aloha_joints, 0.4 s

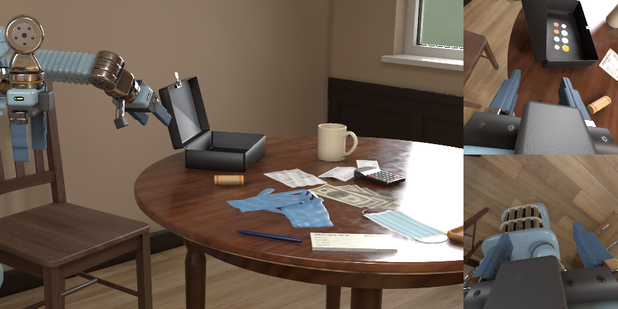R joints -22 9 2 71 -20 108 19, 424 -203 172, 0 0 -100, 0 -100 0, 94. L joints -38 25 -19 74 -62 83 91, 591 255 148, 39 68 -63, 90 -44 8, 60. Torso joints 254. Camera 907 -1583 508, -6 97 -24, 100 7 1
[-0.666, 0.429, -0.331, 1.294, -1.080, 1.446, 1.589, 0.64, -0.378, 0.155, 0.035, 1.237, -0.342, 1.877, 0.329, 1.00, 0.254]

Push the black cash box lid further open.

[-0.659, 0.531, -0.421, 1.274, -1.197, 1.459, 1.870, 0.64, -0.378, 0.155, 0.035, 1.237, -0.341, 1.878, 0.329, 1.00, 0.254]
